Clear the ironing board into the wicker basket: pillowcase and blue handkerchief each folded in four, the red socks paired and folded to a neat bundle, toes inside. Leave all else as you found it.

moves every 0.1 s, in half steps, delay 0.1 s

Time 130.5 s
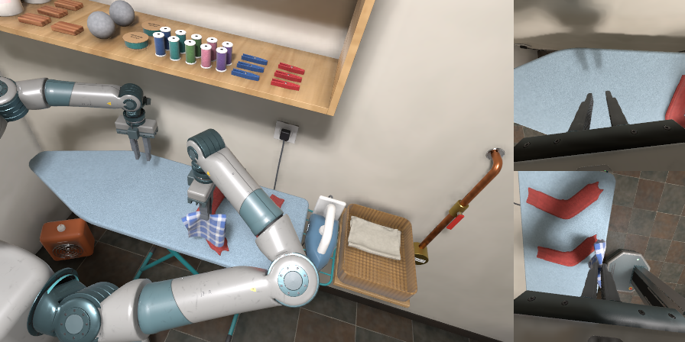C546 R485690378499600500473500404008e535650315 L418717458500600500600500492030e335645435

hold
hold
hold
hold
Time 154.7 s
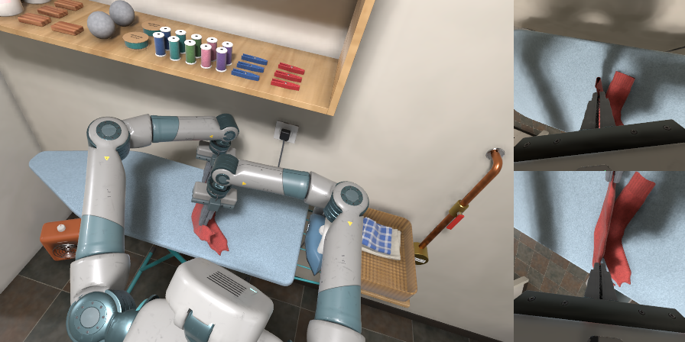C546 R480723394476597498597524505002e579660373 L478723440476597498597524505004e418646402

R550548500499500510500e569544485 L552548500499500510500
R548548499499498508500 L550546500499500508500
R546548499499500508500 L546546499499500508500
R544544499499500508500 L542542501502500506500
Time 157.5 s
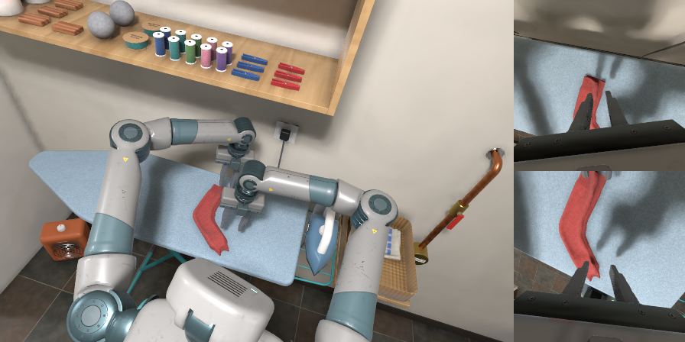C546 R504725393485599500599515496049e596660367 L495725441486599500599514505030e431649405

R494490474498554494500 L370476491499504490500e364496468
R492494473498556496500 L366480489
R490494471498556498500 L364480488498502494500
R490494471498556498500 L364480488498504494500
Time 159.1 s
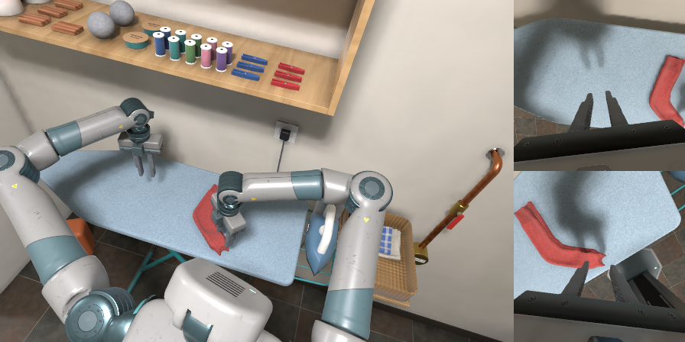C546 R499722381496600506552507415049e585641366 L427715436500600500600500498030e366655377

hold
R500514496
R498532494
R497556492
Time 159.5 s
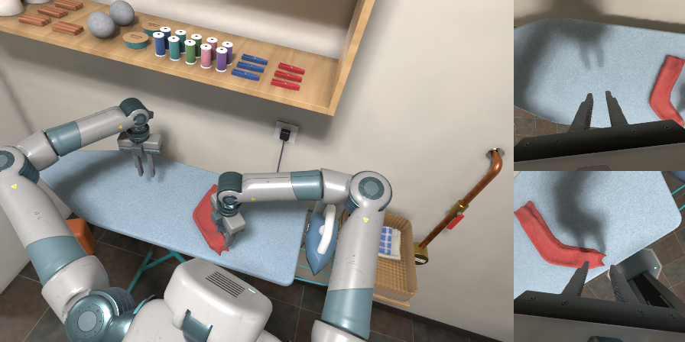C546 R499723380496600506552507415049e585641366 L426715436500600500600500498030e366655377

R495568492500498500500
R494566494
R496558494
R498546496
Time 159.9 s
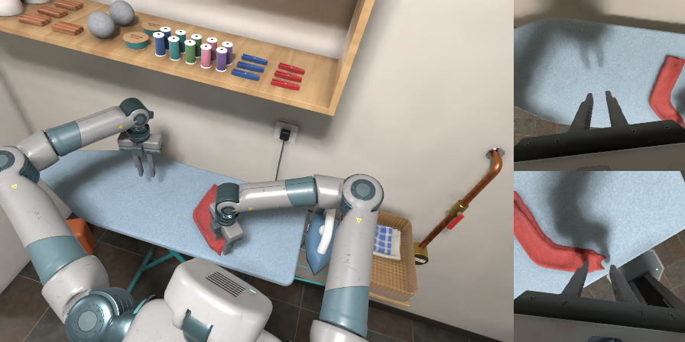C546 R498734380497600505553506415049e583647369 L426715436500600500600500498030e366655377

R500540496
R502534496
R502528496e494516506
R502518496
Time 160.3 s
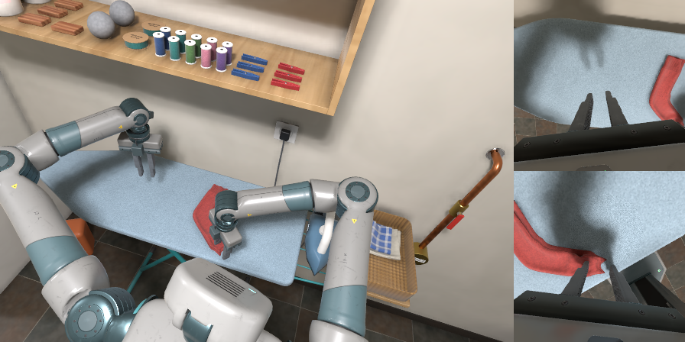C546 R498741379497600505553506415049e582652370 L427715436500600500600500498030e366655377

R500510498
R498510504
R493510510500500500483
R491510517
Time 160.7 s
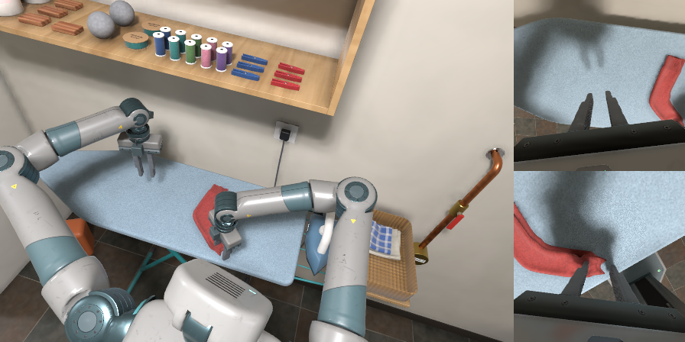C546 R498741379497600505553506415050e582652370 L427715436500600500600500498030e366655377

R489508517500500500483
R489508519
R491510515500500500492
R491510513500500500492
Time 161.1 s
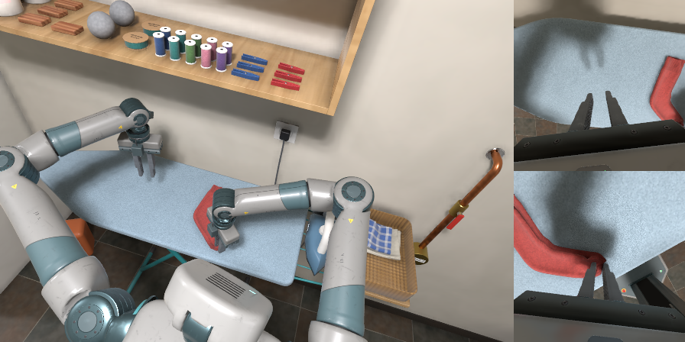C546 R496741383496600506553507415008e580652371 L427715436500600500600500498030e366655377

hold
R498510504500500500495
hold
hold
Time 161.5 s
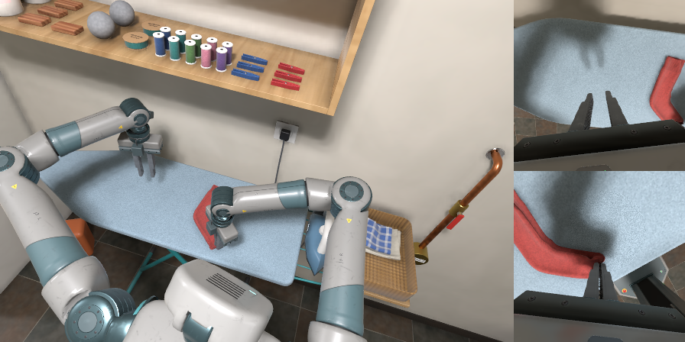C546 R495741384497600506553506415003e579653371 L427715436500600500600500498030e366655377

R500508502
R498496504496500500500
R495482508492500495500
R489462519490500495500
R484446525492500495500
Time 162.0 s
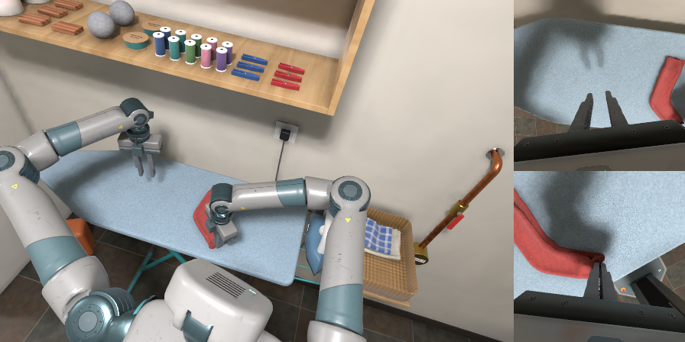C546 R495740385498600503553503415003e578653372 L426715436500600500600500498030e366655377

R482444527
R484454523498500498500
R491472515
R493484508
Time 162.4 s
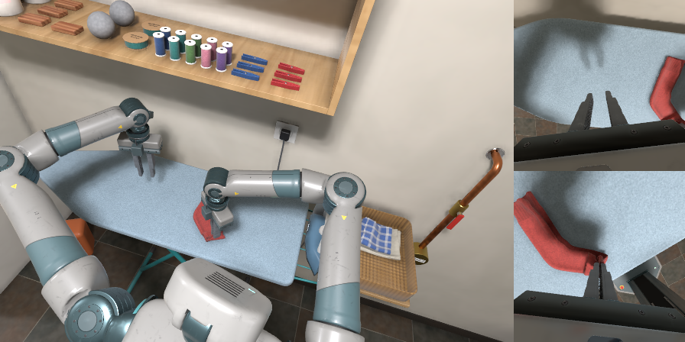C546 R492733389500600500553500415003e574650372 L426715436500600500600500498030e366655377

hold
hold
hold
hold
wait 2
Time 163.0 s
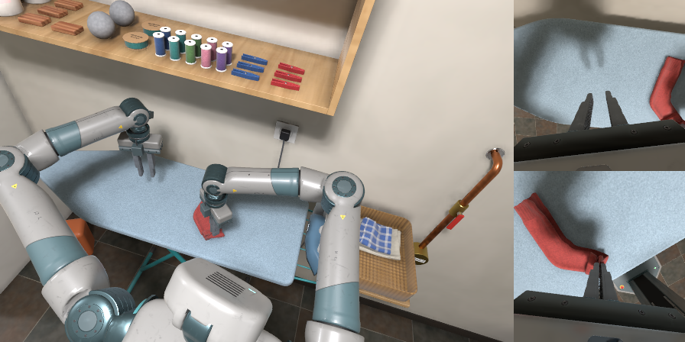C546 R491731390500600500553500415003e573649372 L427715436500600500600500498030e366655377

R504500496
hold
hold
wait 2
R501486508496506498500
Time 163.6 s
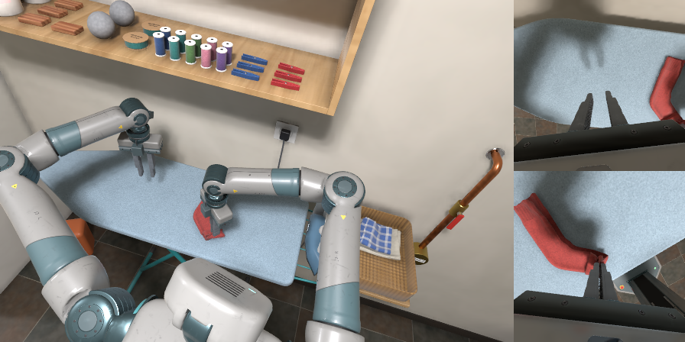C546 R491731390500600500553500415003e573649372 L427715436500600500600500498030e366655377

R499472520492512497500
R497460536486522493500
R493458548483528491500
R488472555481530489500
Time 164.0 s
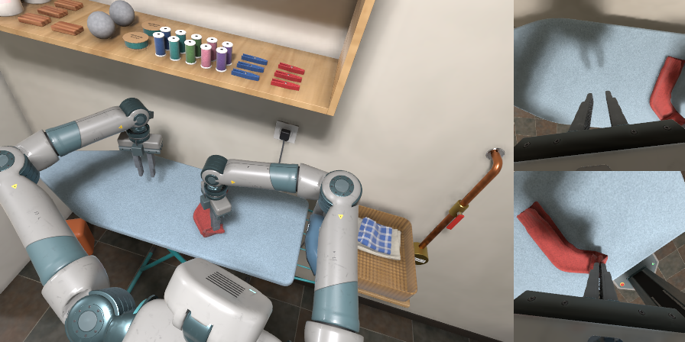C546 R491727394502600495546494411003e571648372 L427715436500600500600500498030e366655377

R484492559481530487500
R482516555481526487500
R482532551483522487500
R483540541489516491500
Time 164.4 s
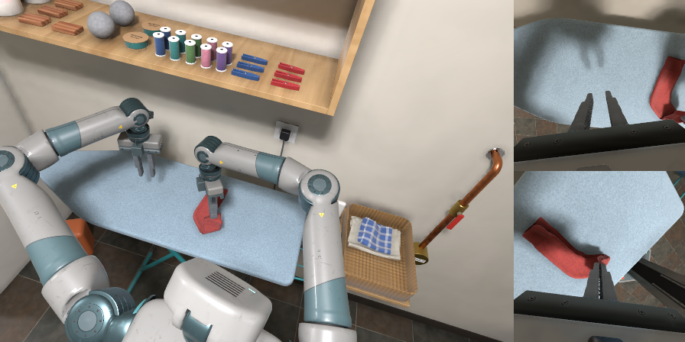C546 R488726404508598482530480407003e558651374 L426715436500600500600500498030e366655377

R488544531492512493500
R490544523
R495540516500504498537
R497528510
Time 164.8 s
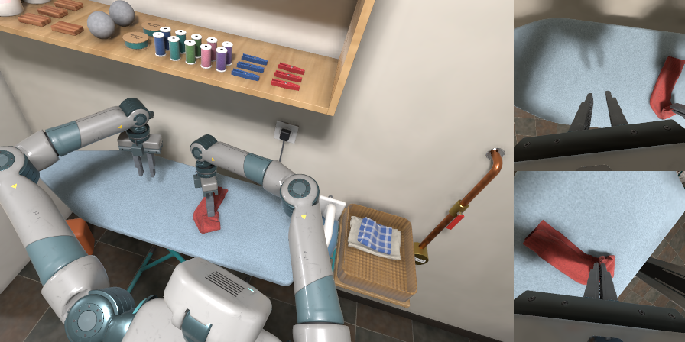C546 R486733410510597476523474406003e548659376 L427715436500600500600500498030e366655377

hold
hold
hold
hold
hold
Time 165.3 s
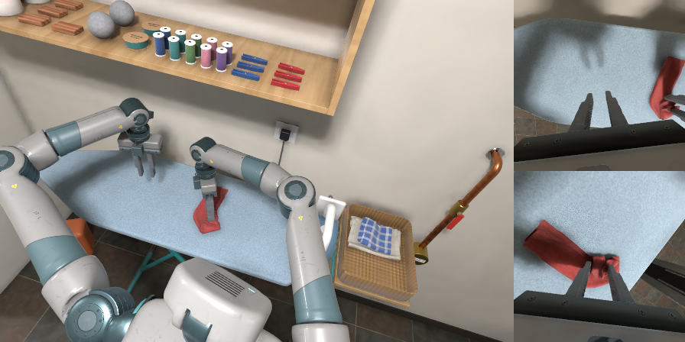C546 R485736411510597476522475406040e546661376 L427715436500600500600500498030e366655377

hold
R495496512
R488492525
R483480539502500502500
R481466541508500503500 L502498498
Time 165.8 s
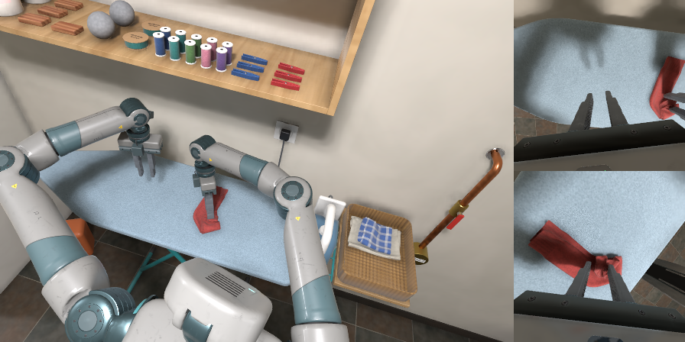C546 R485736413510597477522475406040e544662376 L427715436500600500600500498030e366655377

R490440531516500507500 L506498498500496500500
R505422514525502510500e543434491 L518498501500490500500
R537420491527506510500e595420489 L543498509500472500500
R564436468523510510500e628424483 L571500519500454500500
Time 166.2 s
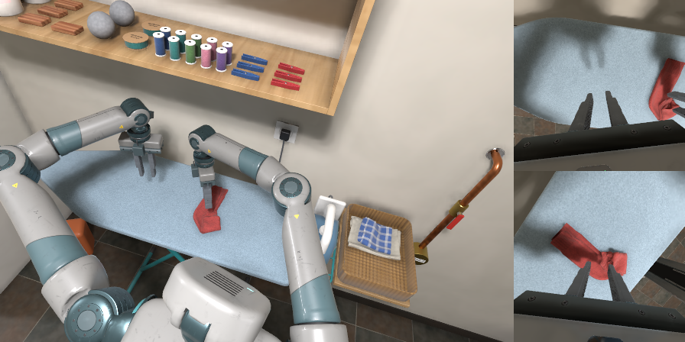C546 R482728419507598483523482404040e543657375 L427715437500600500600500500030e366655377

R586456452518514507500 L590504526500440500500
R596472445512516507500 L600508531500432500500
R600482441510518505500 L606508530500430500500
R603486439508520503500 L608508528500430502507e594478555
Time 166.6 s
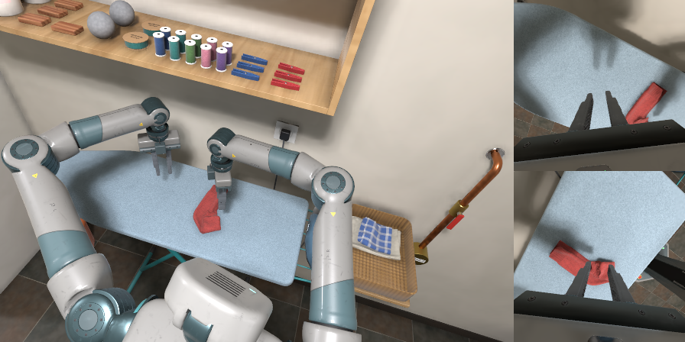C546 R496719412502600496516496401040e565645371 L442716442500600499594500535030e376652385

R605488437506520502500 L617510522500430502500e602478553
R607490435504520502500 L623512517500430502500e611480552
R607494435502520500500 L630514511498432502500e617488550
R605496435500518500500 L632514507498436504500e621492547
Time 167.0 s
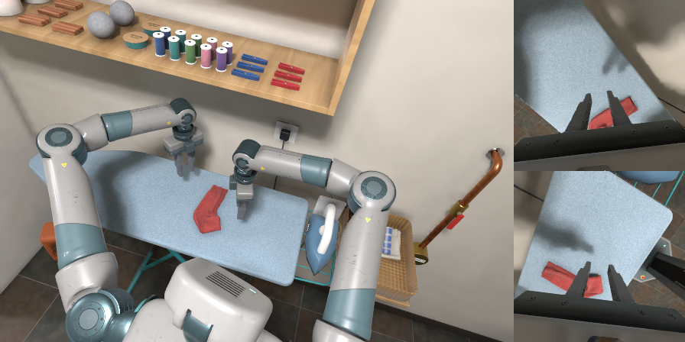C546 R511717404500600500506500400040e587640365 L459718445499600499576502565037e392648394

R601498437498518500500 L630514503496440504500e623496543
R594498442498518500500 L622514501496444504500e618498534
R578498451498514500500 L602512499498454502500
R559498462498510500500 L576508497498466502500
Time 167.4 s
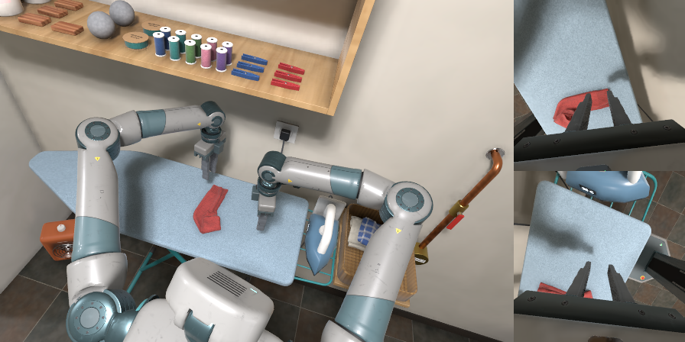C546 R530717393500600501494501400040e604637356 L483721447498600495544506589037e412646401

R534498476498506500500 L544504497500480500500
hold
hold
hold
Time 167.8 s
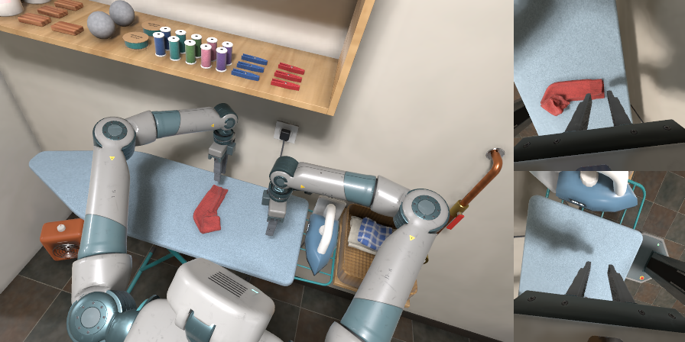C546 R536717389499600500490500400040e611637351 L491722447498600494533506594037e421646403

hold
hold
L500514498
L498532498
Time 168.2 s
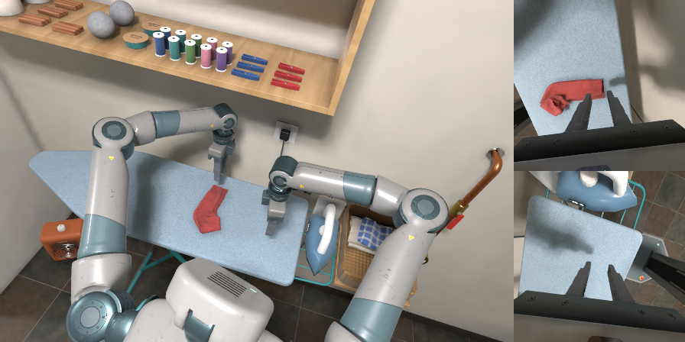C546 R536717390500600500490500401040e611637351 L491722447498600494533506594037e421646403

L496556496500502500500
L496568496
L498566496500502500500
L498558498500502500500
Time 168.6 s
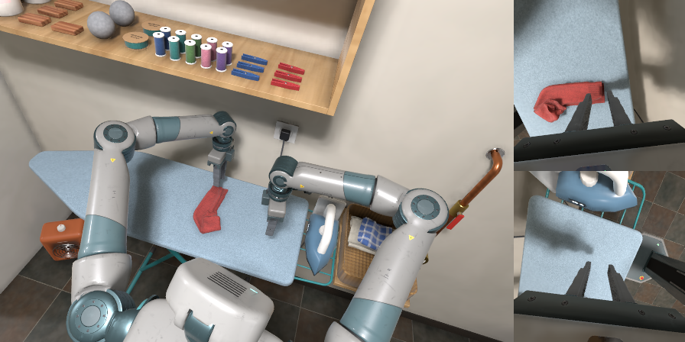C546 R536717390500600500490500401040e611637351 L490731447498600494534506594037e421650404

L498546498
L498540496
L500532496
L500528498
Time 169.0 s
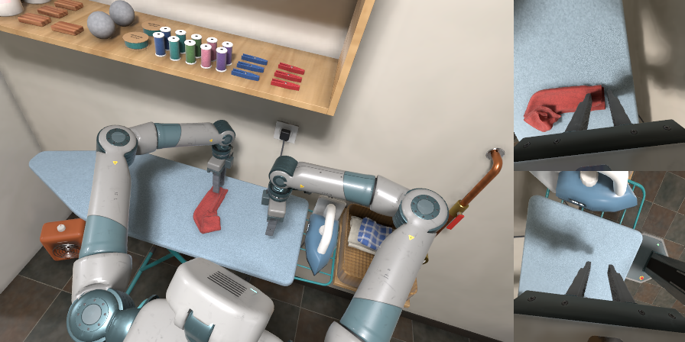C546 R536717390500600500490500401040e611637351 L490739447498600494535506594037e420655405

L500518498
hold
L498510494
L497510488500500500488
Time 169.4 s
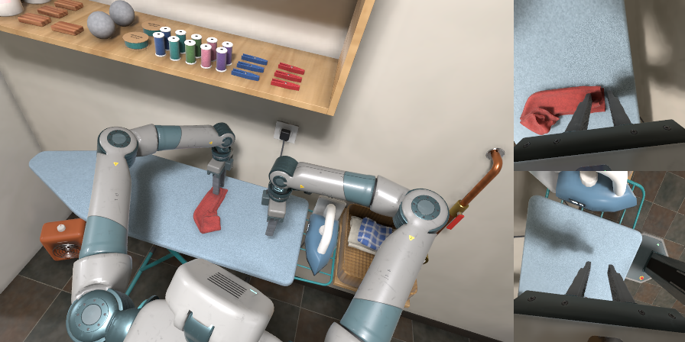C546 R536717389500600500490500401040e611637351 L490741447498600494535506594037e420657406

L495510484e494498498
L493510483502500500485
L493510481
L493512483502500500487
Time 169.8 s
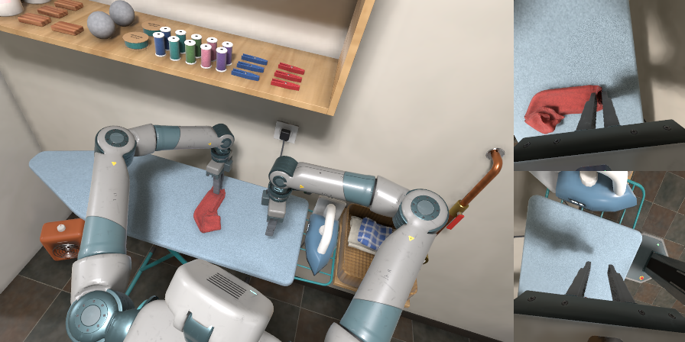C546 R536717389500600500490500401040e611637351 L489741445498600494535506594013e420656405

hold
hold
L497512490498500500500
L497508490
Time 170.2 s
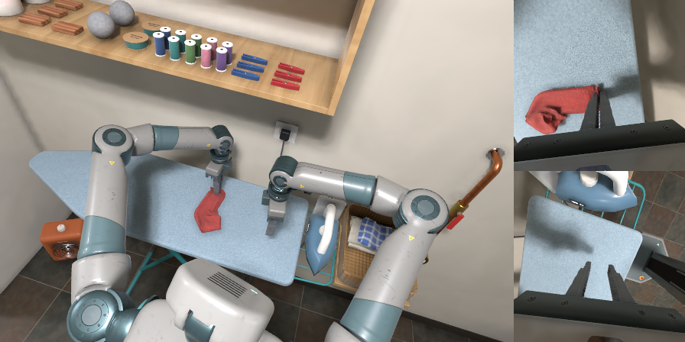C546 R536717390500600500490500401040e611637351 L489741444498600495535505594004e418655405

L495496488502500498500
L493480481506500498500
L488458471508500497500
L487440463508500497500
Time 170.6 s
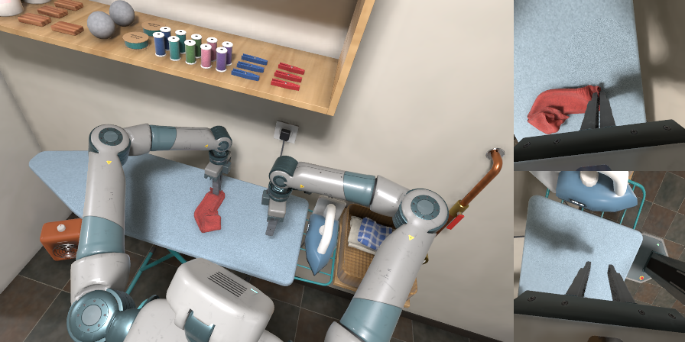C546 R536717390500600500490500401040e611637351 L488740442499600497535503594004e416654404

L485438461
L487448463
L492466475
L497484486
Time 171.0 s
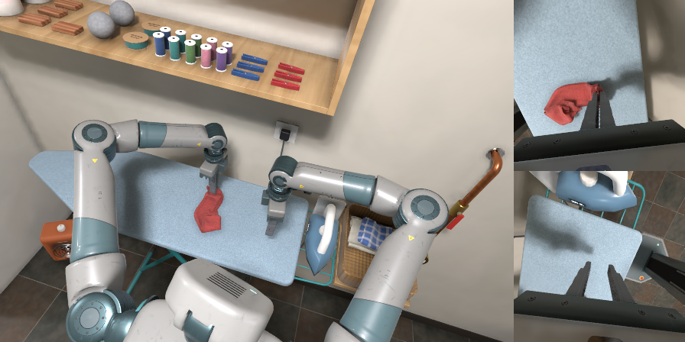C546 R536717389500600500490500401040e611637351 L486731436501600500535499594004e409648401

hold
hold
hold
L503486486502496500500
L506474472506492500500
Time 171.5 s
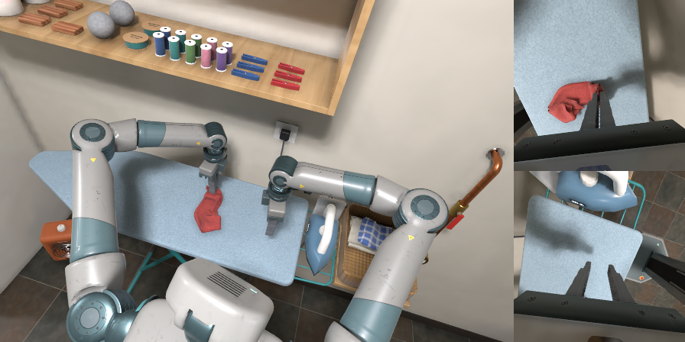C546 R536717390500600500490500401040e611637351 L486730435500600500535500594004e409647400

L511456451510484499500e495460484
L517448431514476497500
L516456415516472497500
L511474407516472497500
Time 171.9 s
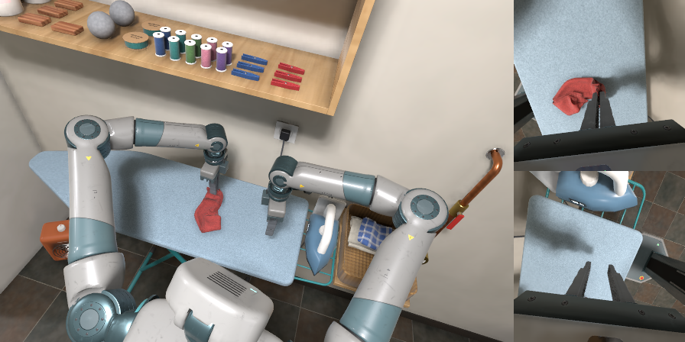C546 R536717390500600500490500401040e611637351 L487724429501600505527495596004e407642398

L504496412514476495500
L500512422512480495500
L497524432512482497500e500486494
L497532436510484497500e508490499
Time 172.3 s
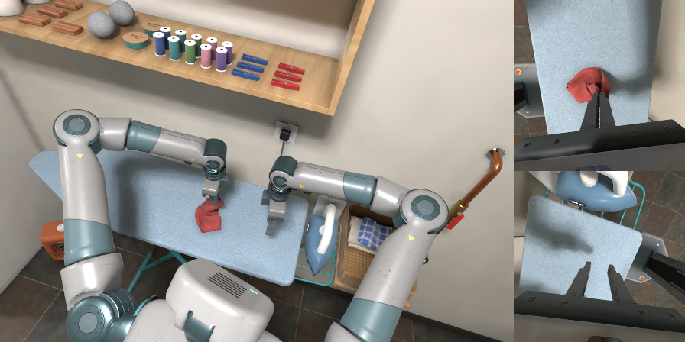C546 R536717389500600500490500401040e611637351 L488722415501599515513485598004e405636394

L496536446508488499500
L497542454506492498500
L498544466
L500540476502498498532
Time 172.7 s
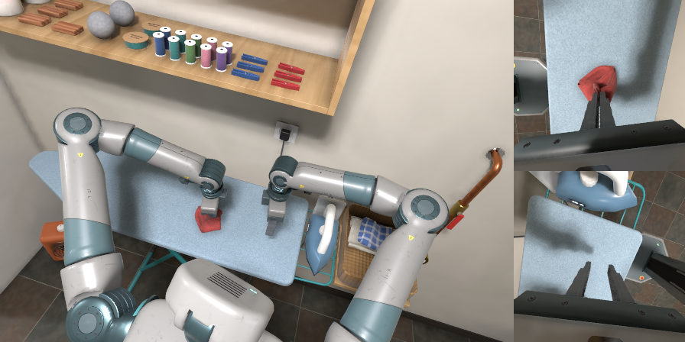C546 R536717389500600500490500401040e611637351 L488728406501598520505480598004e406635394

L499528486
hold
hold
hold
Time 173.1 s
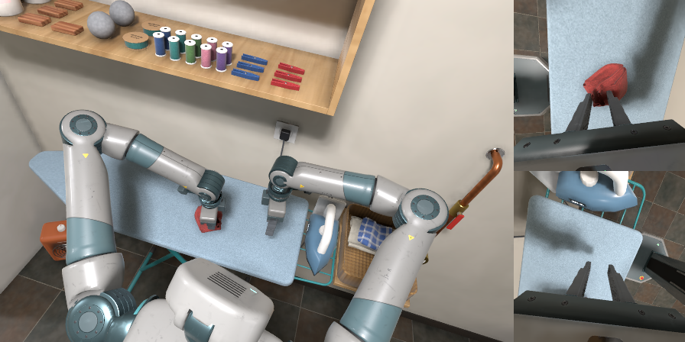C546 R536717390500600500490500401040e611637351 L488734403502598521504479598036e407637396

hold
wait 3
L499494482
L498488466
L497472454496500502500
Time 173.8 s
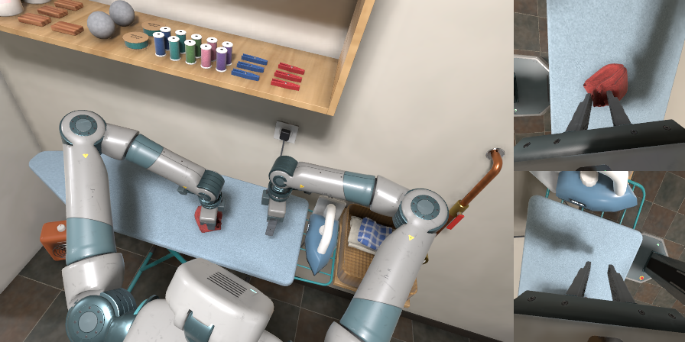C546 R536717390500600500490500401040e611637351 L488734402502598521504479598036e407637396

L495454454490500501500e493472483
R498498500 L486432469482502503500e474470476
R492498505 L471420488478506502500e448476468
R481498515 L439430512480514503500
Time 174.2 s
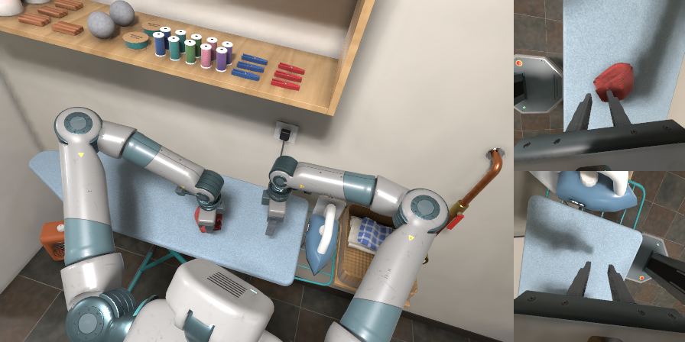C546 R536717390500600500490500401040e611637351 L487729396501598518504482598036e406633393

R472500524500498500500 L410448528484520503500
R466500530e460500525 L385468540488524503500
R462498533500496500500e458500527 L376480545490526501500
R460498533 L372486547492528501500
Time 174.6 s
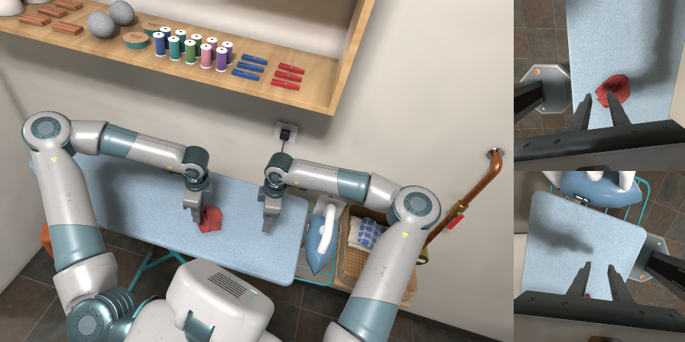C546 R532717393500600499491499400040e607638354 L474717399501600506514494599036e390635387

R455498535500496500507 L375488545494530504500
R441502542 L374488547496534504500e413548450
R424504549498498500500 L378486548496536504500e423542450
R406506556496498500500 L387488542498538504500e437538455
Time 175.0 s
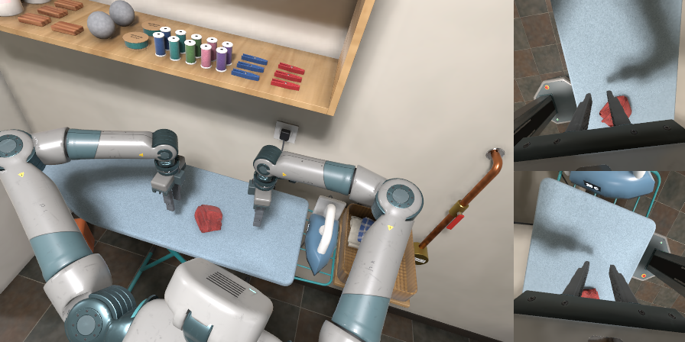C546 R524717399500600499493499400047e598638359 L453715407501600501531498595036e372644378

R392508559496498500500 L399488537500540502500e449534462
R383510560494498502500 L412490532500540502500
R383510562496498502500 L420490530500538502500
R385510560494498502500 L426490527502538502500
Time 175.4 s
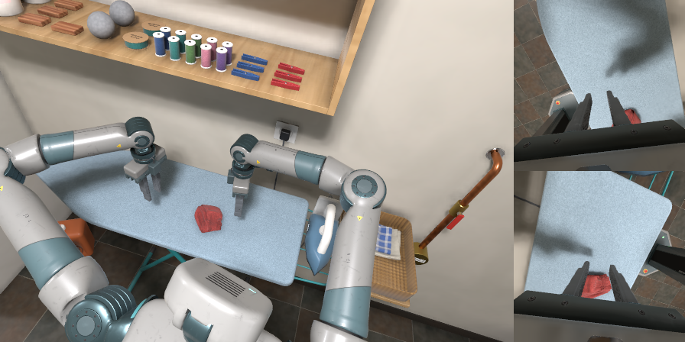C546 R507719409500600496494496400047e579641368 L435714414501600500551500586036e361650370

R392508555 L430490525502534502500
R411506544496500500500 L442492522502528502500
R434504531498500500500 L457494515500522502500
R463502519 L475494506
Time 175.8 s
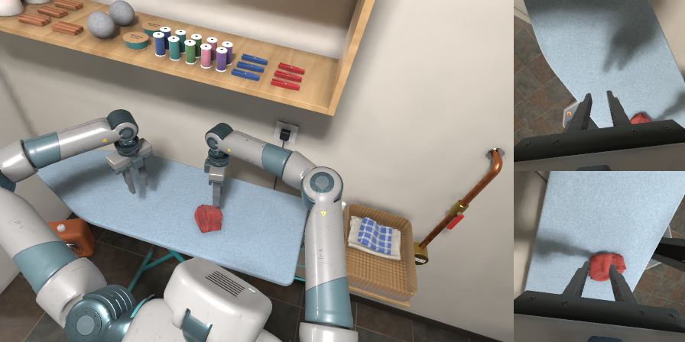C546 R490720418500600492495492400047e557648373 L424713418501600500566500575036e356655366

hold
hold
R500498498 L502498498
hold
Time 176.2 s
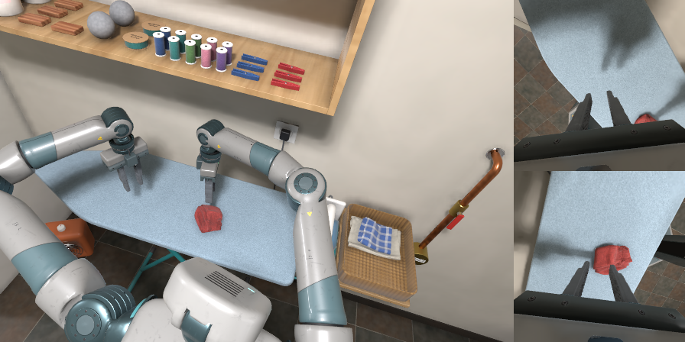C546 R484721422500600491494491401047e550650374 L419712420500600500572500570036e355656365

hold
hold
R504512494500498500500
R507530490500494500500
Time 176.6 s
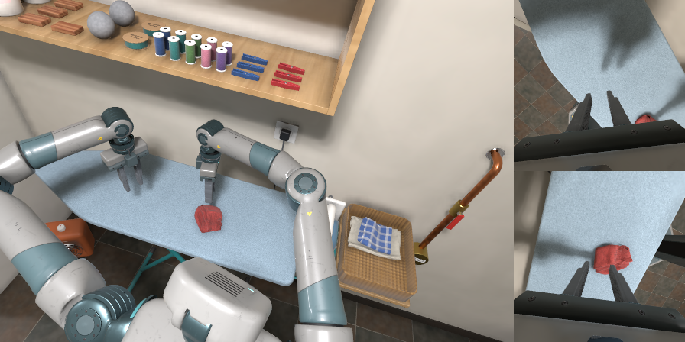C546 R483721422500600491494491401047e550650374 L419712420500600500572500570036e355656365

R509556487500490500500
R509570485500488500500
R507570484500490502500
R507560488500492502500
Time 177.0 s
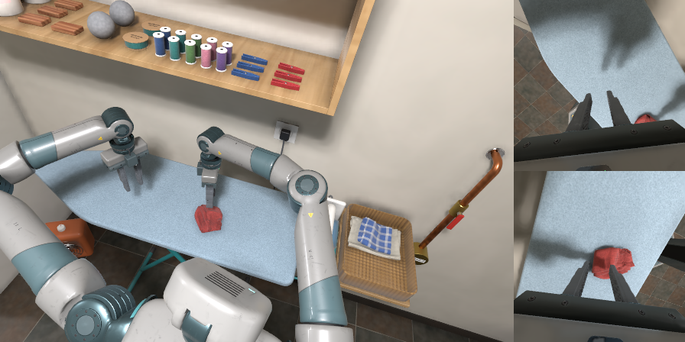C546 R484729420500600491499491400047e552654375 L419712420500600500572500570036e355656365

R505548492
R504540494
R502534496
R502530496
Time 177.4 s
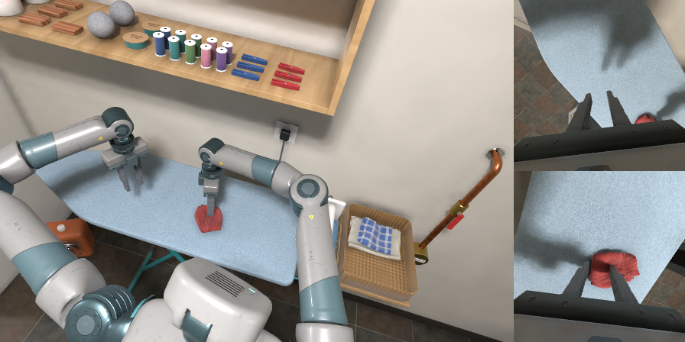C546 R485738419500600491503491400047e554659376 L419712420500600500572500570036e355656365

R502520496
hold
R503514490
R503514482502498498484e502496498
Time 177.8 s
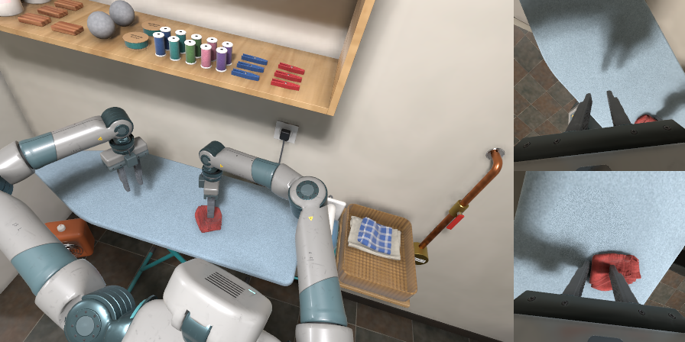C546 R485740419500600490502490400047e554661376 L419712420500600500572500570036e355656365

R504514476
R504514478504500498490
R502514476502500498490
R504516476502500500490
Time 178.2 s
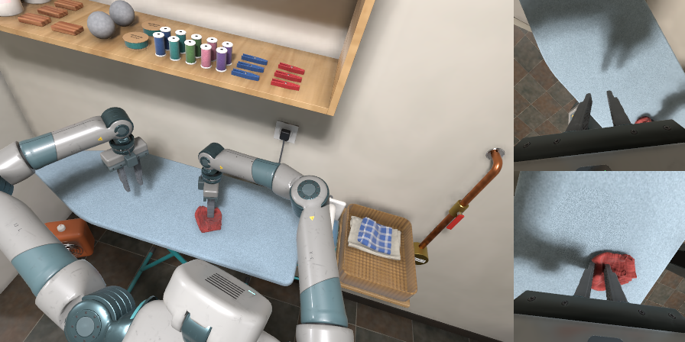C546 R485740416500600490503490401023e555659376 L419712420500600500572500570036e355656365

R504516478500500500490
R503516484500500500493
R503516488500500498494
hold
